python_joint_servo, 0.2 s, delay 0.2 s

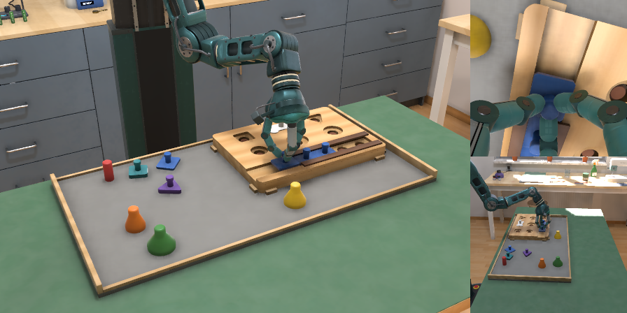R joints -28 17 90 -23 -75 -144, 498 179 71, 0 0 -100, -99 14 0, 12, tips 0 -13 151, 13 7 151, -12 7 151. Torso joints 757. Base. Camera 1495 -284 699, -82 28 -50, 33 94 -2
arm.servo_j([-0.497, 0.303, 1.574, -0.409, -1.303, -2.511])
arm.gripper.move(0.012)
arm.move_thumb(0.000, -0.013, 0.151)
arm.move_index(0.013, 0.007, 0.151)
arm.move_middle(-0.012, 0.007, 0.151)
torso.move(0.757)
base.move(0.000, 0.000, 0.000)

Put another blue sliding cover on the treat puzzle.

arm.servo_j([-0.497, 0.299, 1.555, -0.412, -1.281, -2.501])
arm.gripper.move(0.000)
arm.move_thumb(0.000, 0.000, 0.143)
arm.move_index(-0.006, -0.003, 0.139)
arm.move_middle(0.006, -0.004, 0.139)
